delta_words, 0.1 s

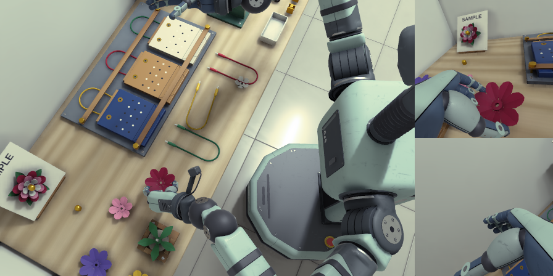R -98 584 513, -81 -9 -58, -57 32 75, 81, tips 13 -10 103, 18 89 104, 3 90 105, -11 90 102. L -127 906 197, -12 82 57, 98 1 20, 41, tips 13 -2 105, 13 -73 106, 6 -36 59, -8 -34 52. Base. Camera 945, 0 94 35, 100 0 0

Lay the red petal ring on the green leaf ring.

R right 0 tipaway 0 L left 4 up 15 near 46 tipnear 2 ccw 2 tipright 1 close 15t500497500i500503500m500500501r500500500
